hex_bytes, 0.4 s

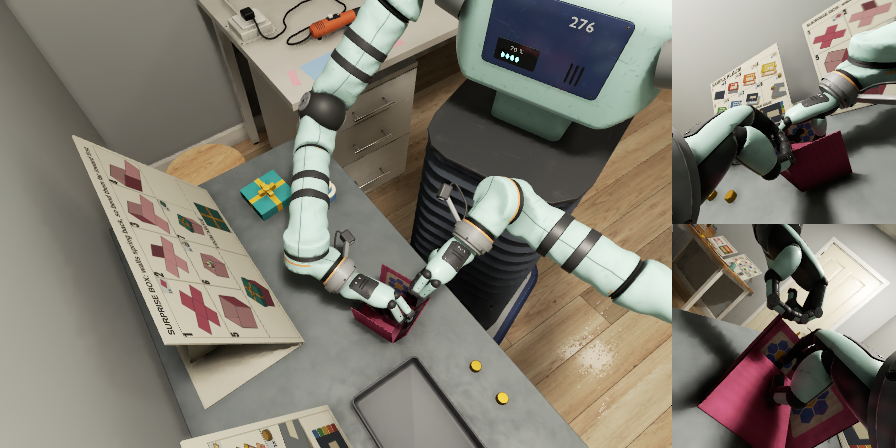R 66 703 265, 43 85 -31, 69 -53 -49, 9, tips 14 24 90, 15 55 91, 6 37 58. L 89 654 302, -52 85 -10, 41 36 84, 0, tips 15 -36 89, 16 -44 90, 6 -37 58. Base. Camera 731, -5 83 55, 100 6 0

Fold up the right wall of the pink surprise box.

7FE6E3867A5981A7FDE8780180E7FF8027F2800800800800800800800800800800FFF800800800800800800800800800800800800
